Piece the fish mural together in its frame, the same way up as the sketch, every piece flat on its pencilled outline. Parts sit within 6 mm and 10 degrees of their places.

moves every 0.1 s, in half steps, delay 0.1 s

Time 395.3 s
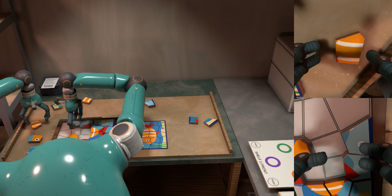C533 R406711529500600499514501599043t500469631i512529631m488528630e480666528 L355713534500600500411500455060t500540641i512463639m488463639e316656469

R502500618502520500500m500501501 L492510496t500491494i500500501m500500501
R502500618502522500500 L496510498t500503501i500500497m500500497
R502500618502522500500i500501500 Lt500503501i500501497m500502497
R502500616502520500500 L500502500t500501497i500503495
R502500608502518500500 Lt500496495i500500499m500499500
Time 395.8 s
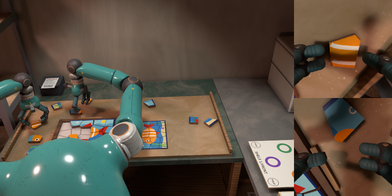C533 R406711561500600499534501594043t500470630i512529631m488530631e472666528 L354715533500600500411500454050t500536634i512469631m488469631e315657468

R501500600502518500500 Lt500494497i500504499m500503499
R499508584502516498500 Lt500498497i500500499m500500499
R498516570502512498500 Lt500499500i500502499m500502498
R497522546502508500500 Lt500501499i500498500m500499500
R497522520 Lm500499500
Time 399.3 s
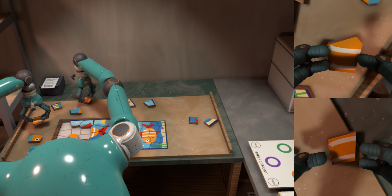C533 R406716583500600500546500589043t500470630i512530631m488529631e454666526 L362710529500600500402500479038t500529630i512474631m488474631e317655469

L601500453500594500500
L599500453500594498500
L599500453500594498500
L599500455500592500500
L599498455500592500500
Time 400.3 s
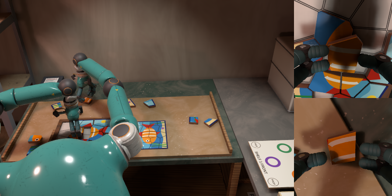C533 R406716583500600500546500589043t500470630i512530631m488529631e454667526 L414710505499600500491500600038t500529630i512474631m488474631e343656482

L510502495500510500500
hold
hold
R500508496 L500502502500502498500
R500514494 L502504504
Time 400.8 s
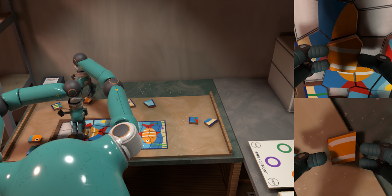C533 R406716583500600500546500589043t500470630i512530631m488529631e454667527 L416710504500600500500500600038t500529630i512474631m488474631e344656482

R500514498 L504504504500504500500
R500510500t500505500i500496500m500495500 L504506502
R500506500i500495500 L502512502500502500500
Rt500505500i500495500m500495500 L500516500
Ri500495500m500495500 L500514500
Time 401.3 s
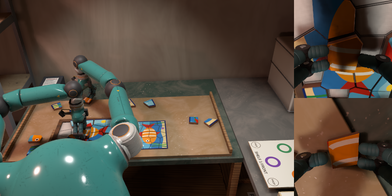C533 R406719583500600500546500589035t500474630i512526631m488526631e455668527 L417713504500600500502500600038t500529630i512474631m488474631e345658483

Rt500498500i500499500m500499500 L500510500
Rt500502498i500497498m500496498 L500508500
Rt500507496i500494497m500494497 L500506500t500491496i500507497m500507497
Rt500506497i500495498 Lt500497499i500502499m500502499
R500498500t500508497i500493498m500493498 Lt500501500i500499500m500499500
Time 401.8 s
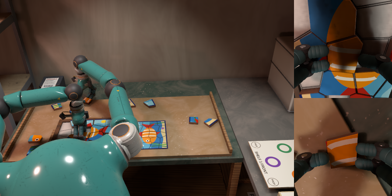C533 R406719583500600500546500589034t500473630i512525631m488524631e455668527 L417715504500600500502500600038t500529630i512474631m488474631e344659483

R500496500 Lt500502500i500498500m500498500
R500494500t500509496i500492497m500492497 L500496500t500503500i500497500m500497500
R500492500t500510496i500491497m500491497 L500492500
R500488500 L500488500t500503500i500496500m500496500
R500480498t500512495 L498490500500502500500i500496501m500496501
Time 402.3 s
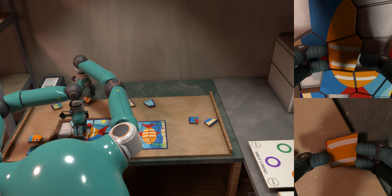C533 R406717583500600500546500589034t500473630i512524631m488524631e455667527 L417714504500600500502500600043t500532630i512471630m488472631e345658483

R500472496500504500500 L494492498500506500500
R503468488500516500500 L478496491500520500500m500498500
R505470474500530500500t500512494i500490496m500490496 L463498486500534500500
R506480454500554500500 L451500485500542500500
R509494438500572502500 L449500483500544500500
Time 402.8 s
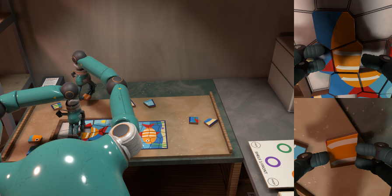C533 R407710578500600500561500579034t500473630i512524631m488524631e462665528 L411712502500600500521500598048t500533630i512468631m488468631e337659480

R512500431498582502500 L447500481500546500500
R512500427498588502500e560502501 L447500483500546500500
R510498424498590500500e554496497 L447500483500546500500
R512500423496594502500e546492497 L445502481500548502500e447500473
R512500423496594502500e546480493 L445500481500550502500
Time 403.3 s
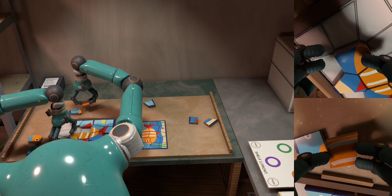C533 R410710559500600501599500511034t500473630i512524631m488524631e479665528 L396712497501600500561500579048t500533630i512468631m488468631e323660474

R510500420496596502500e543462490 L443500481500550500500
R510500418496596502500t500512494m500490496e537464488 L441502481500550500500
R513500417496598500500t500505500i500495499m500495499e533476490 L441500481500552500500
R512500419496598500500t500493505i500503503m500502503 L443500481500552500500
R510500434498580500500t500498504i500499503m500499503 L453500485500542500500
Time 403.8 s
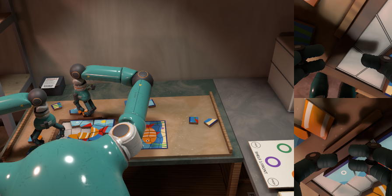C533 R414710536500600500569500428011t500485626i512514627m488513628e489657525 L380712492500600500591500541048t500533630i512468631m488468631e309662464

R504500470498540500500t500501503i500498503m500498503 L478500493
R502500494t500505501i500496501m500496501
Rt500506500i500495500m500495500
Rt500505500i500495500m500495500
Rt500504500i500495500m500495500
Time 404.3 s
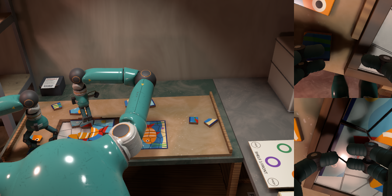C533 R416710530500600500547500412007t500487629i512511631m488510631e490657525 L376712491500600500596500528048t500533630i512468631m488468631e306663462

R500500500t500492500i500508500m500510500
Rt500483501i500518500m500519500 L500500500
R500498500t500482500i500520500m500520500
Rt500488500i500513500
R500498500
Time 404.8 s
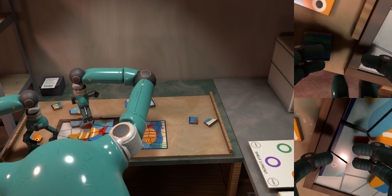C533 R416710530500600500547500412036t500473630i512526631m488525631e490657525 L376712491500600500596500528048t500533630i512468631m488468631e306663462

hold
R500498500
hold
hold
hold
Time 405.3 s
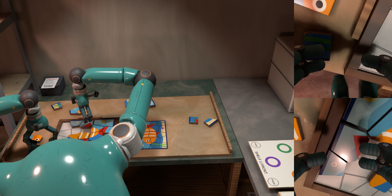C533 R415709530500600500547500412043t500469630i512529631m488529631e490657525 L376712491500600500596500528048t500533630i512468631m488468631e306663462

R498500504500494500500t500496502i500506504m500506504 L500492500t500503505i500493509m500493509
R491500512500482500500t500493506i500507506m500507506 L500482500500502500500t500507512i500490514m500490514
R480500529502460500500i500506505 L494480498500506500500t500509513i500492511
R470500544502438500500m500503502 L486484497500510500500i500496505m500496506
R463502556502422500500 L476492495500516500500t500503503i500499502
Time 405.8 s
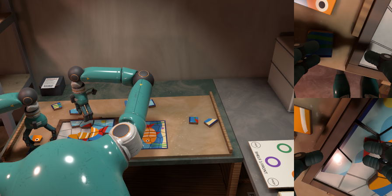C533 R411709536500600500571500429057t500462636i512536637m488536637e485658526 L375709490500600500597500524068t500543644i512457644m488457645e306661461

R459502560502414500500 L466498490500524500500
R459500562502410500500 L460500490500528500500
R459498562502410500500 L460502490500528500500t500501500
R459500562504410500500 L468506490500524500500
R461502558504414500500 L478510493500516500500
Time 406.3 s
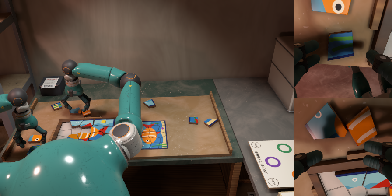C533 R400709553500600499600500505057t500462636i512537637m488537637e470662528 L365709488500600500600500501070t500544644i512457646m488457645e299663453

R469510548502430498500 L488512497500510500500
R478518535502448500500 L496514500
R487522519502470500500
R496520506502490500500 L500502500
R500512500
